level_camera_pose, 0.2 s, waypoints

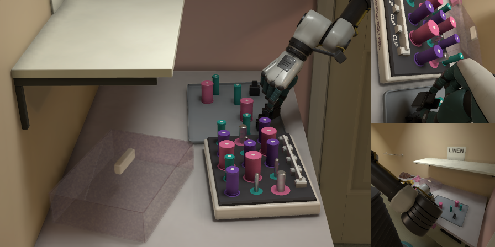R 213 728 1446, -22 96 18, -63 0 -78, 15, tips 16 26 124, 15 66 125, 7 45 63, -10 43 56, -22 42 51. Base. Camera 826, -1 47 88, 100 3 0
R553682611478596518437500422015t500500500i500500500m500500500r500500500l500500500 B500500500

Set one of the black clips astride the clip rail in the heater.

R553682606476596514451500413001t500511497i502489497
